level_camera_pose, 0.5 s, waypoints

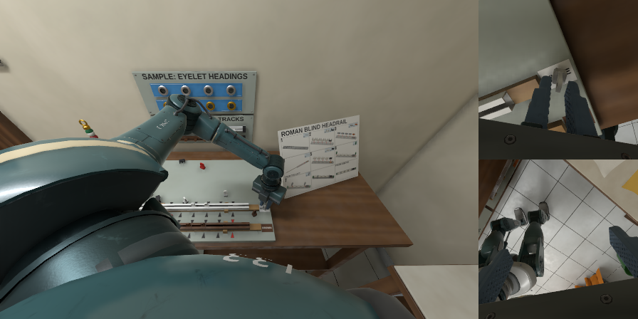R 405 123 -112, 0 100 0, 77 0 -64, 110. L 104 558 341, -1 100 -1, 81 0 -59, 17. Base. Head 40 43. Camera 614, 0 68 73, 100 0 0
R601531222500600500577500436110 L526639335499600499581500441017 B500500500 E500500

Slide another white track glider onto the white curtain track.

L526640335499600499581500441000
